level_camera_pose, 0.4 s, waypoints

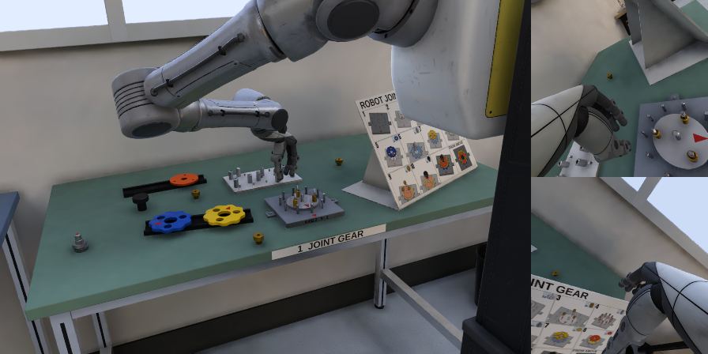R 500 162 1272, 0 100 0, -35 0 94, 104, tips 9 -10 133, 25 112 135, 7 113 135, -11 113 131. L 30 437 1118, 0 100 0, -59 0 -81, 24, tips 15 -31 134, 26 -71 136, 7 -70 135, -11 -43 71. Base. Camera 514, -2 37 93, 100 5 0
R625540568500600500465500594104t500500500i500500500m500500500r500500500 L508609530500600500441500419024t500500500i500500500m500500500r500500500 B500500500

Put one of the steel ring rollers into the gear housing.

L503610552500600500446500416023r500500499
